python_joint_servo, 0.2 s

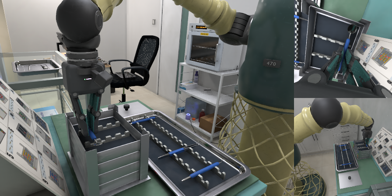R joints 119 23 41 77 -53 -64 -44, 913 -176 145, 1 0 -100, 98 -21 1, 9. Torso joints 660. Camera 1109 224 375, -66 -67 -35, -72 69 3
arm.servo_j([2.079, 0.394, 0.711, 1.352, -0.921, -1.109, -0.765])
arm.gripper.move(0.009)
torso.move(0.660)

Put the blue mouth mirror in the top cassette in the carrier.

arm.servo_j([2.077, 0.393, 0.709, 1.352, -0.921, -1.106, -0.760])
arm.gripper.move(0.006)
